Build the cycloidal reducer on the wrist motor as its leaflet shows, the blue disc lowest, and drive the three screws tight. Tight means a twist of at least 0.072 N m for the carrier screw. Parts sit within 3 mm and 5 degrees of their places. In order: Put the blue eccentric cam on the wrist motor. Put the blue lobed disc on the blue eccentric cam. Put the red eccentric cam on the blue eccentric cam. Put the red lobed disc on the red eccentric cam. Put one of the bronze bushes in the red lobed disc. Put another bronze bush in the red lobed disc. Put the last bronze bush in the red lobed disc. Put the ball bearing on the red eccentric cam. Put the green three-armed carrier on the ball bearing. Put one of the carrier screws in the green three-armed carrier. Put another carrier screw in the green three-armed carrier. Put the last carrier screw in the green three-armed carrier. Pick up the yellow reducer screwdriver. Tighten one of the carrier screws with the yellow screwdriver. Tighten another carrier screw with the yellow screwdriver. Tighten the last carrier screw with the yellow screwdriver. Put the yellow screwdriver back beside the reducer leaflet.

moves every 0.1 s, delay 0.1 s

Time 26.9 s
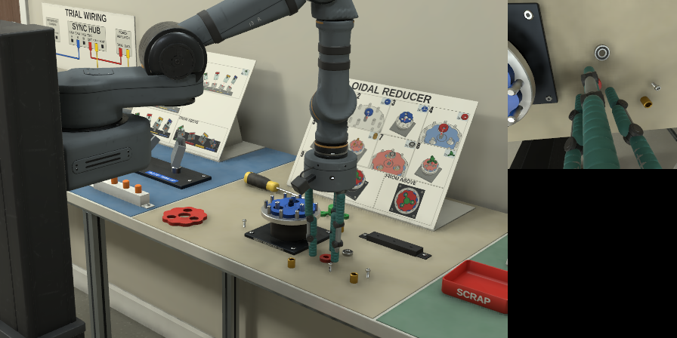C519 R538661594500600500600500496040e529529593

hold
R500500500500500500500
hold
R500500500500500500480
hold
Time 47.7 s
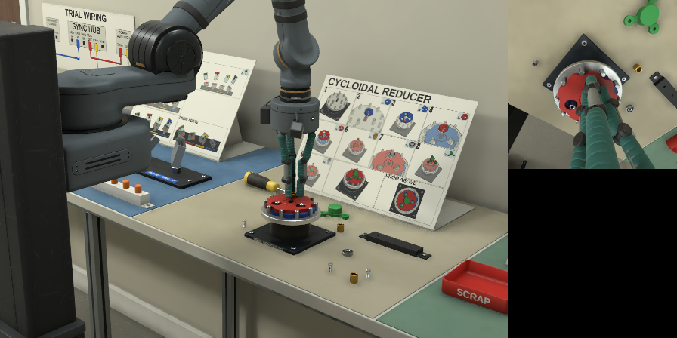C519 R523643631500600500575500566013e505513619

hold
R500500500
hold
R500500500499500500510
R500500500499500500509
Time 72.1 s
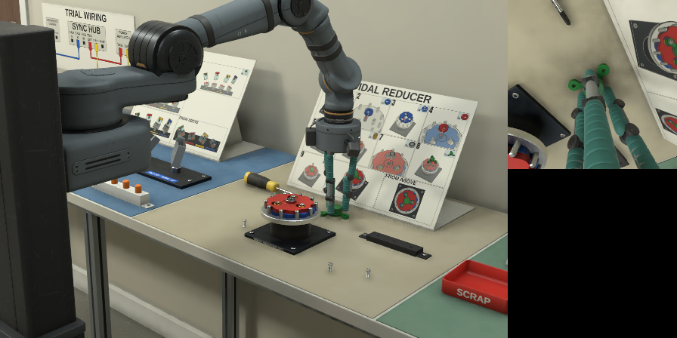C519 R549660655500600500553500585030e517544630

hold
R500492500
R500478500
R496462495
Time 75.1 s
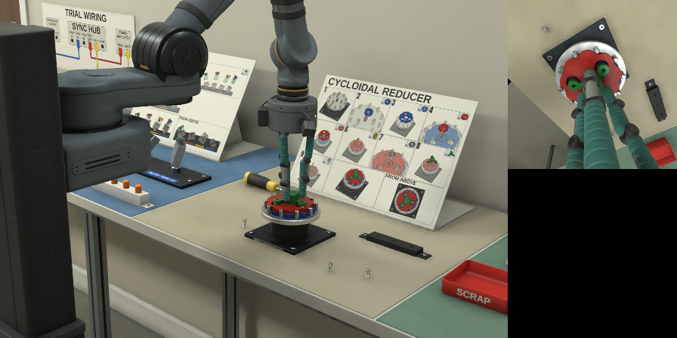C519 R521640624501600500550500587030e505511613

R500500500500500500510
R500500500500500500509
hold
hold
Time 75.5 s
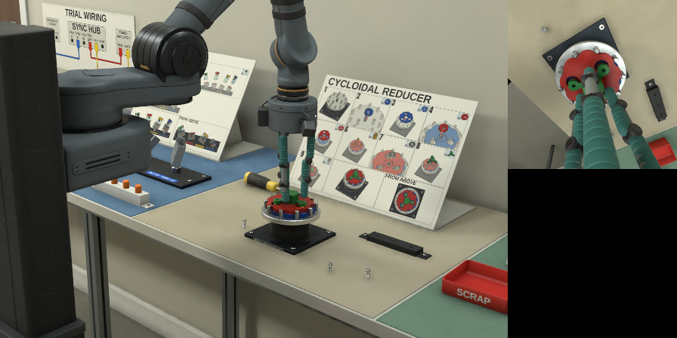C519 R521640624500600500550500587040e505511613

hold
hold
hold
hold
hold
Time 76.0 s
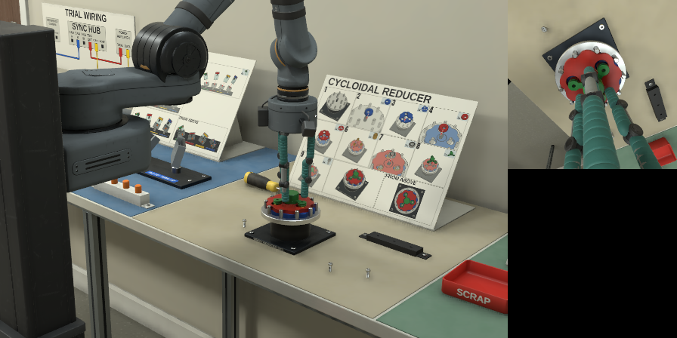C519 R521640624500600500550500587039e505511613

R498489501500499500500
R493479503500498500500
R476482510500495500500
R458493517500492500500
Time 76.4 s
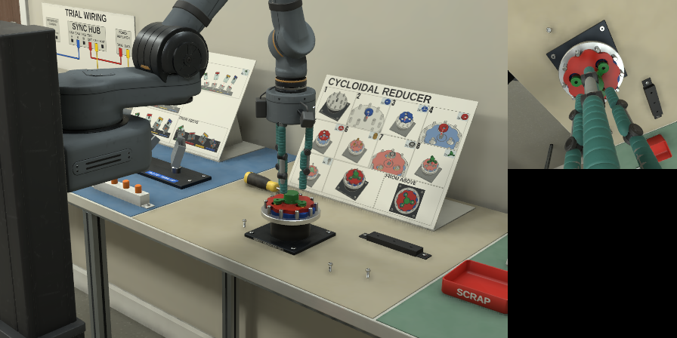C519 R519635625501600500548500588039e502507611

R450502522500490501500
R452509521500490501500
R468522513500491501500
R484534506500491501500
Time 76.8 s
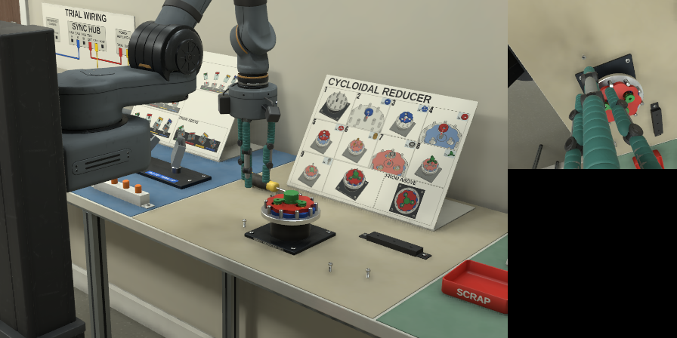C519 R500637633500600500535500594039e491505621

R494538502500493501500
R499534502500494500500
R499524501501495500500
R499511499
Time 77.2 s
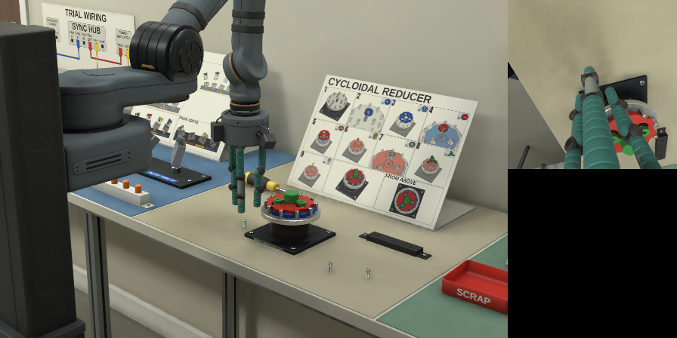C519 R497652634500600500525501597039e495518633

hold
hold
hold
R500504503500500500485
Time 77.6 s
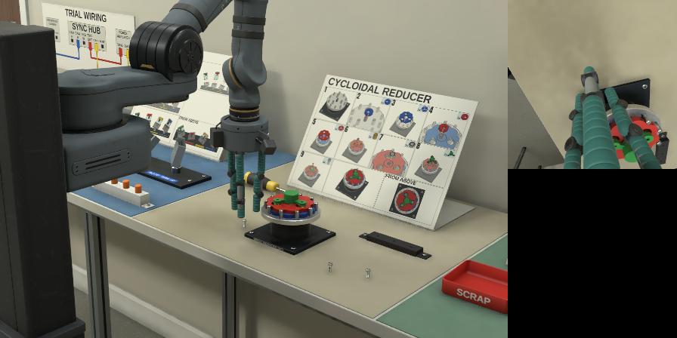C519 R497653634500600500524500597039e497520634

R500508506
R500512505
R501513502
R501512500
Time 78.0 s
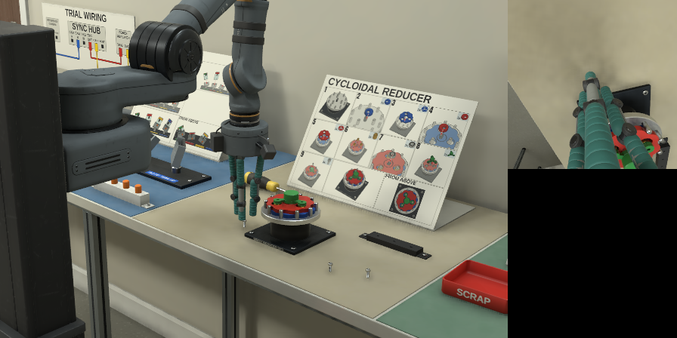C519 R497657636500600500523500597024e497523637

R500509499
R500505500
hold
hold
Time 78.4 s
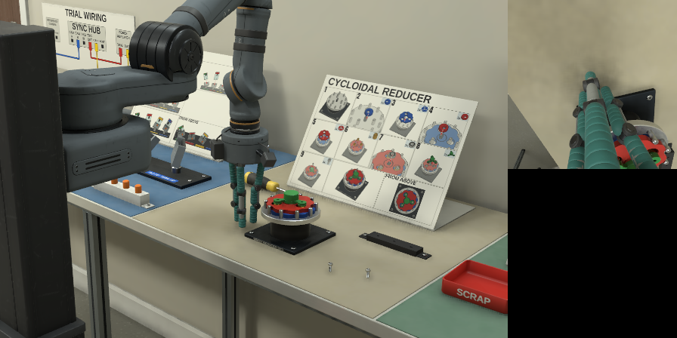C519 R497661636500600500523500597024e498528638

hold
R500500499500500500476
hold
R500500500
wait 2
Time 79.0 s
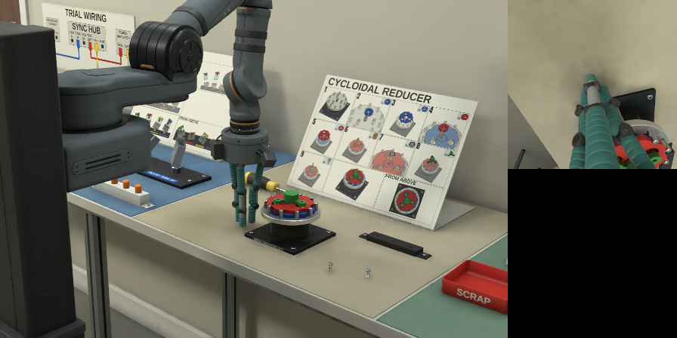C519 R497660636500600500524500597013e499528638

hold
hold
hold
hold
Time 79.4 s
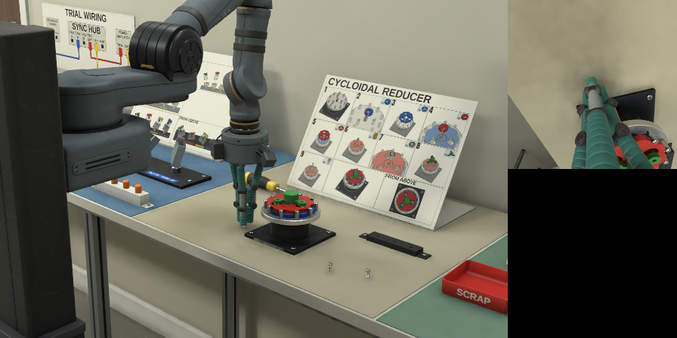C519 R497660636500600500523500597008e498528638

hold
R500493500
R500482500
R500469499499509500500
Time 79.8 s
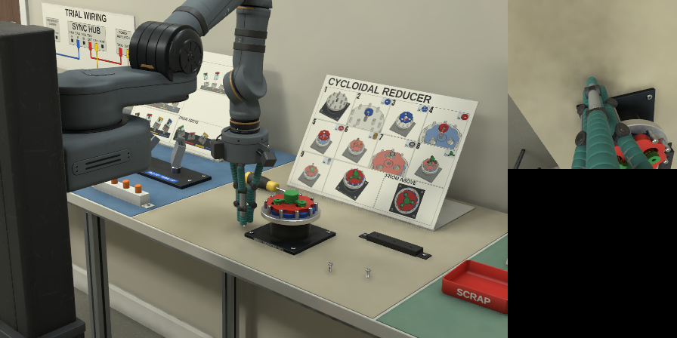C519 R497659636500600501523500597007e498526638

R501460498499525500500
R506458495500536500500
R514462488500539501500
R524473480500540501500e505480462
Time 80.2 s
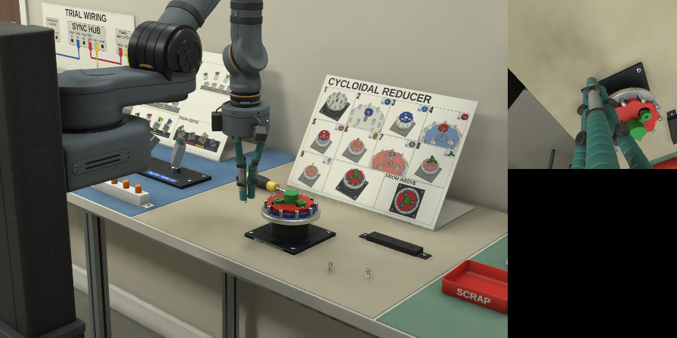C519 R498644635501600500552499585007e493511629

R532488474500540500500
R533498474500536500500
R527502479500529500500
R517502487499519500500
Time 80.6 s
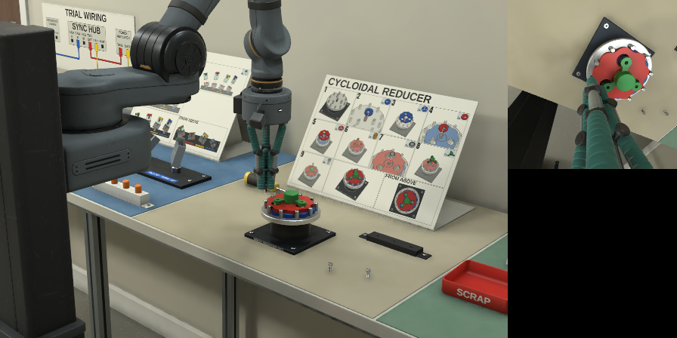C519 R510637625500600501590500544007e498506614

R507501493
hold
hold
hold
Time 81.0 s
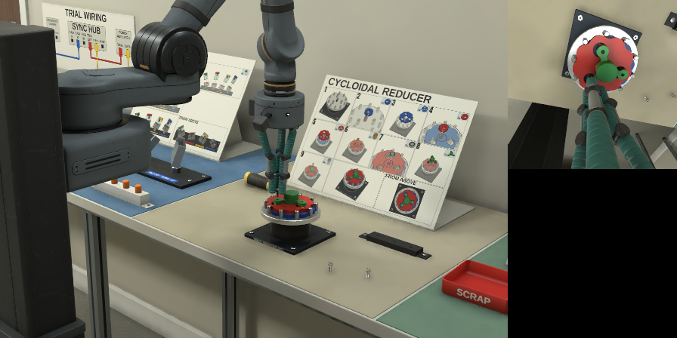C519 R514637622500600500596500528007e501507612

hold
R500502500
R500504500
R500506501
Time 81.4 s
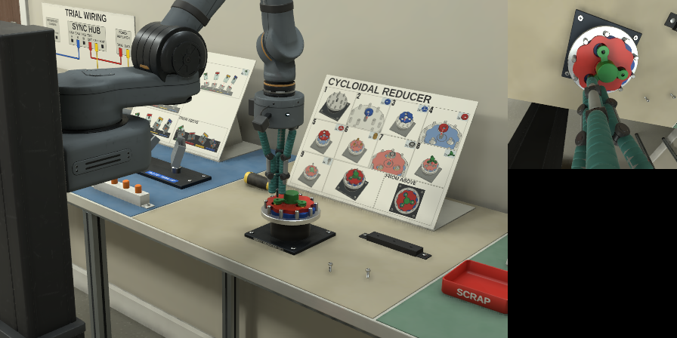C519 R514638622500600500596500528007e501507612

R500506501
R500505500
R500505500
R500506499
